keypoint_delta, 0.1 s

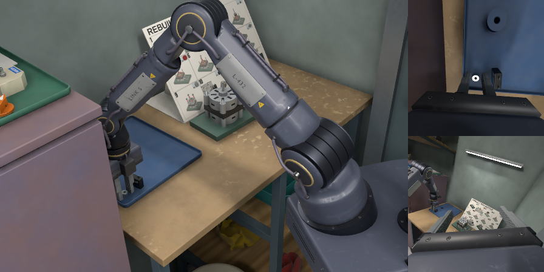R 430 368 1162, -94 7 32, 27 -39 88, 110. L -240 840 965, 0 100 0, 67 0 74, 26. Base. Camera 857, -3 58 82, 100 5 0

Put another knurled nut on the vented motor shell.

R500500500500500500500500500 L500500501489499487511499511 B500500500
